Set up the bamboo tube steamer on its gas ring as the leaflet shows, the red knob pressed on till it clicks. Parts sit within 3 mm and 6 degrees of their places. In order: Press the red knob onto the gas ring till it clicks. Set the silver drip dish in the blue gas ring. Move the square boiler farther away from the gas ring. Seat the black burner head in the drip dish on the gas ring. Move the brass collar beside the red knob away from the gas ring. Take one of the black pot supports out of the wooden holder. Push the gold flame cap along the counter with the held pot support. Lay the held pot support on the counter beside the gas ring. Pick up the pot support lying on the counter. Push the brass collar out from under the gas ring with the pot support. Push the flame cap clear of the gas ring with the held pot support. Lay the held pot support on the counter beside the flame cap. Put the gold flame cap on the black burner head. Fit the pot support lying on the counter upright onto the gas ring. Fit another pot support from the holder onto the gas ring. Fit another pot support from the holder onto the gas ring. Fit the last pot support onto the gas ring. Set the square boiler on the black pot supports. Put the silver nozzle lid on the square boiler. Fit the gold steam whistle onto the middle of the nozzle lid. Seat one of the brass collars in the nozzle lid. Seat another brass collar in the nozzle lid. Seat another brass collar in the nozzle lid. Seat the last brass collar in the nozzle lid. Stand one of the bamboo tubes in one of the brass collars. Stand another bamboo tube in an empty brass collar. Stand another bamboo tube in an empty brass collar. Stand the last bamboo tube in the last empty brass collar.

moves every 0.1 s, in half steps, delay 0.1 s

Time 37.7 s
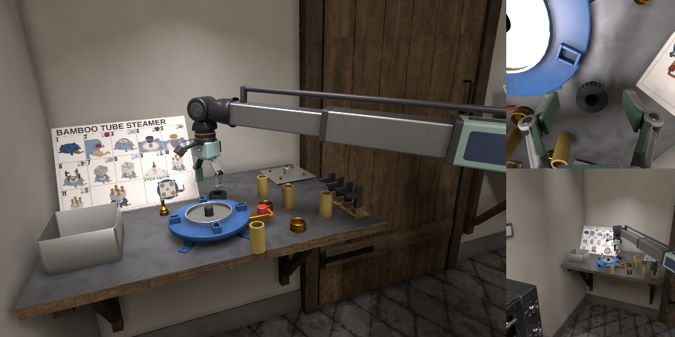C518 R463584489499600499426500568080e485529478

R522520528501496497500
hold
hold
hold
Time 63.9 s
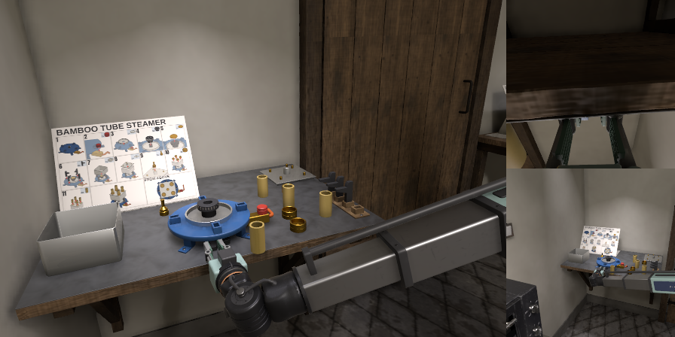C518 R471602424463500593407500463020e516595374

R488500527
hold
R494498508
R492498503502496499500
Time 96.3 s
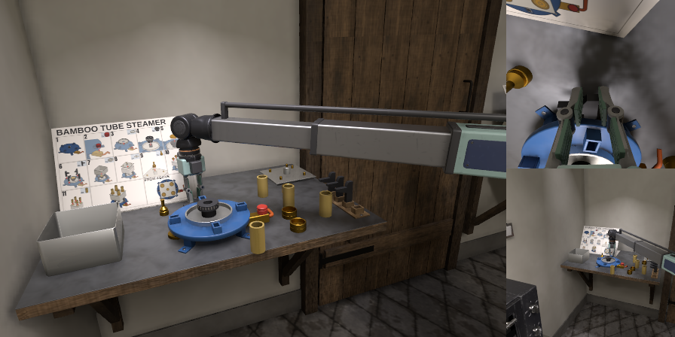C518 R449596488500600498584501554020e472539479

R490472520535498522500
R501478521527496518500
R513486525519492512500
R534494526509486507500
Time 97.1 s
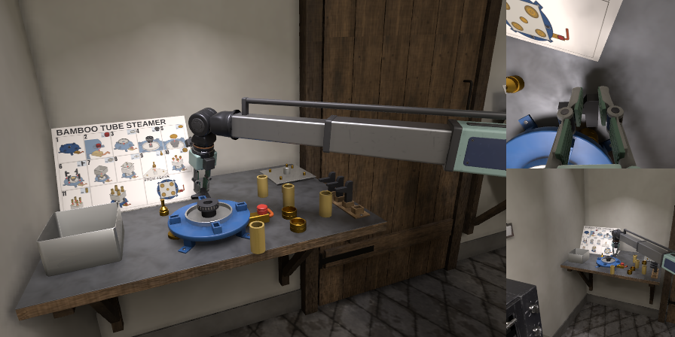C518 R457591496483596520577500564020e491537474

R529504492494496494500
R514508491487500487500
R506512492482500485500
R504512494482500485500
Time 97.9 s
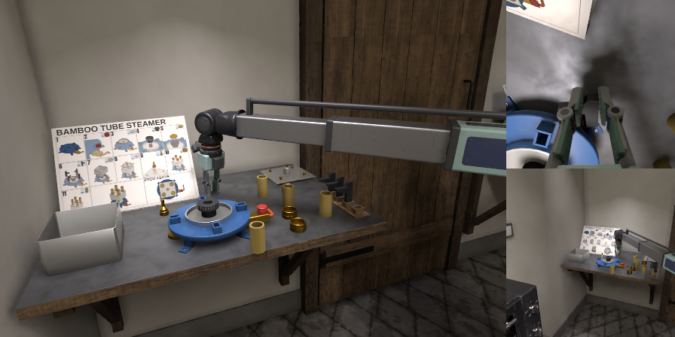C518 R462594494493599508575500566020e489538479

R494504496494498494500
R490504497492502494500
R489502498494508496500
R491500499497512497500
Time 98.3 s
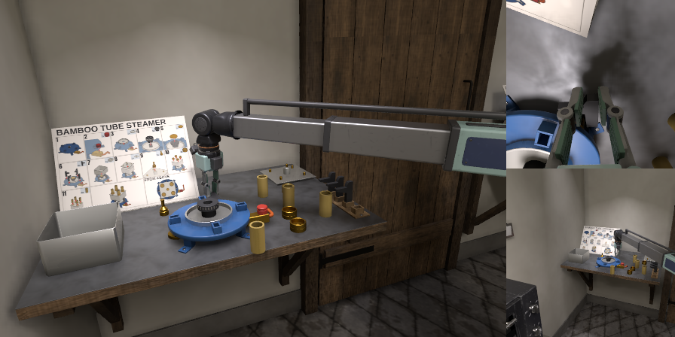C518 R461594494496600505575500567020e486538480

R494498500500510500500
hold
hold
R497494503506502504500
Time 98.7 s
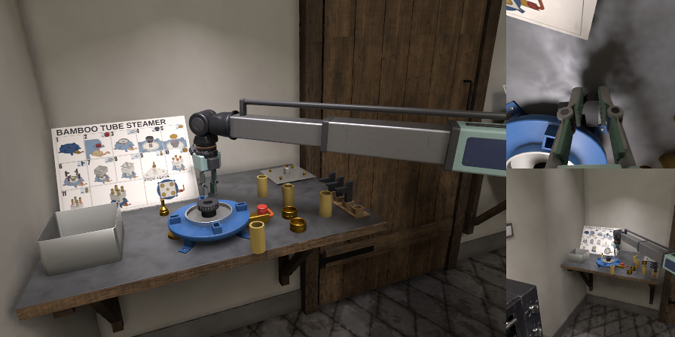C518 R460594494497600504578500562020e485539481

R496490506511500509500
R494484508518500515500
R493480509524500519500
R480482509521500518500
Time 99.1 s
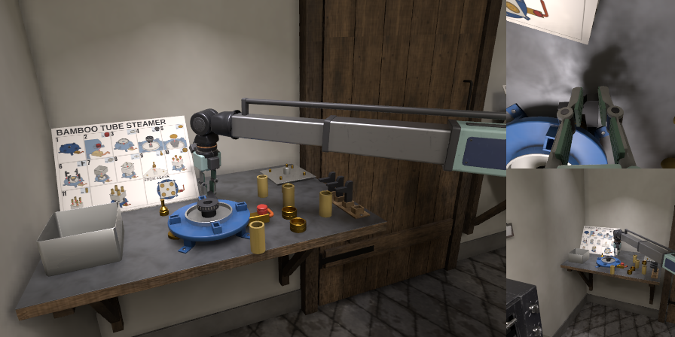C518 R459593495491599512579500562020e488537477

R464488506517498513500
R444494496
R436498486
R451498485500498500500
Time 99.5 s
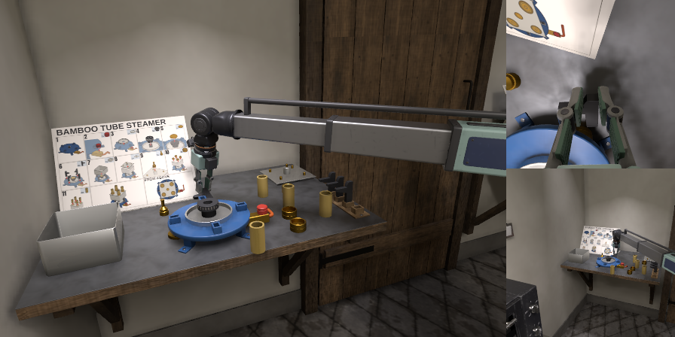C518 R453591495483596521578500563020e483537473

hold
hold
hold
R500498500
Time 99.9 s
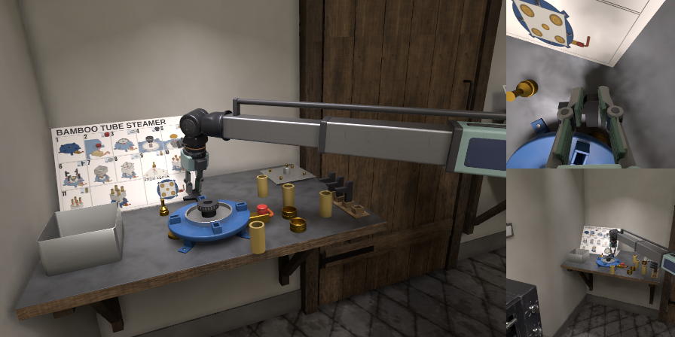C518 R448591494483596521578500563020e480537473

hold
R487498492
R465498478500498500500
R457502468497496497500
R470506468490498491500
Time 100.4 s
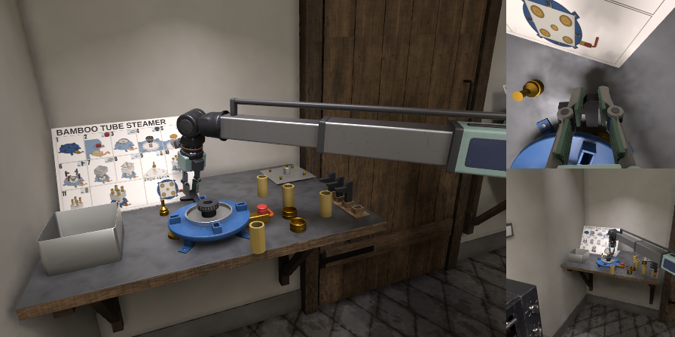C518 R443591491484597520577500564020e476537470

R492512475482498485500
R506518481474500479500
R513522483471500476500
R515520482471500478500
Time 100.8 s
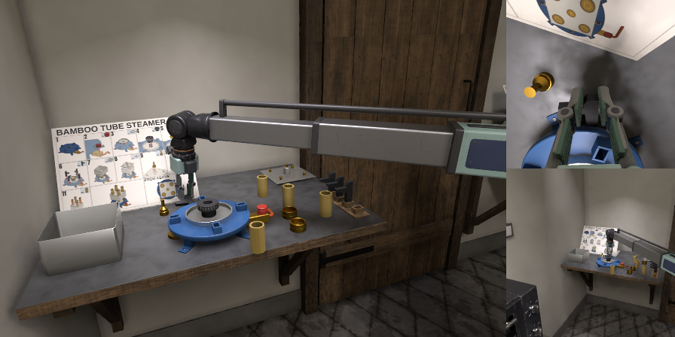C518 R443594487494600507577500564020e470538473

R517516481476500481500
R520512478481500483500
R520512478485500486500
R519510476488500489500
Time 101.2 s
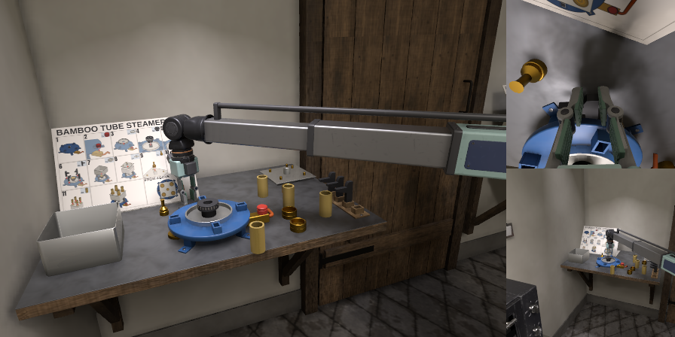C518 R446597484505600495577500564020e467540477

R515506482491500493500
R509504489
R502500495497496499500
R499500498498492501500
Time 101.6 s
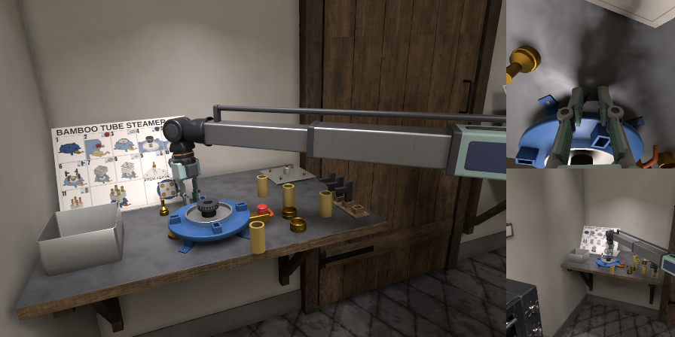C518 R448598481508599491577500564020e467542477

R499498503500484500500
R500498506500476500500
R502498512500472500500
R505498515500472500500
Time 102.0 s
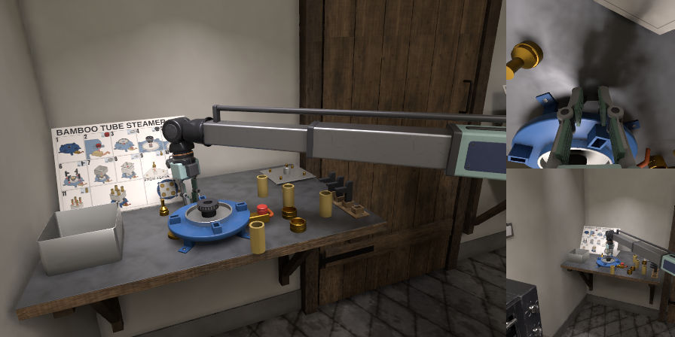C518 R448598482508599492568500574020e466542477

R508498518501476502500
R511498519501478502500
R515496520503482503500
R517496519503484503500
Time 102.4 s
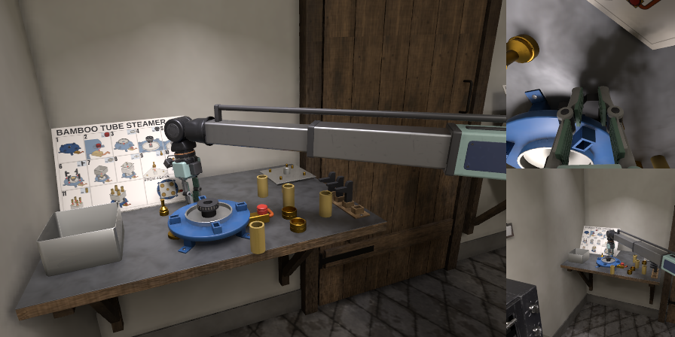C518 R450598485508599494557500582020e468541479

R519494519503486503500
R520494516501486504500
R517496513
hold
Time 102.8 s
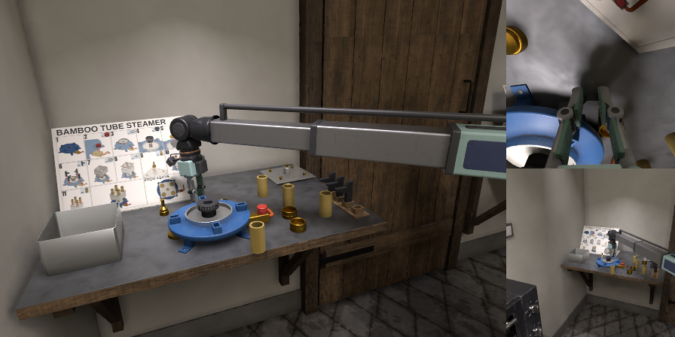C518 R452597488507600496551500586020e471541480

R502494506501498504500
R490490508504498507500
R481484511508498516500
R475478513512500523500
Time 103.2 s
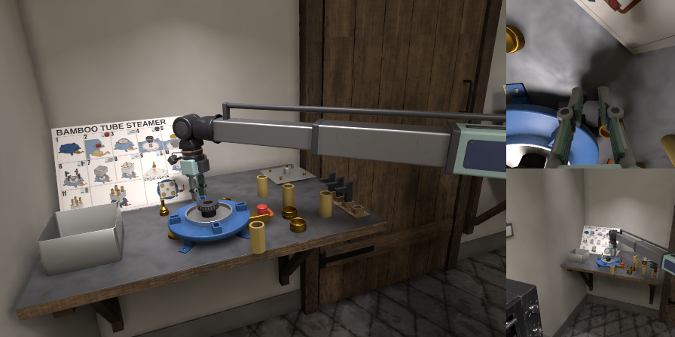C518 R452596489503600499550500587020e473540480

R475476513517500530500
R479474512520500533500
R481476511517500532500
R475482515515500525500
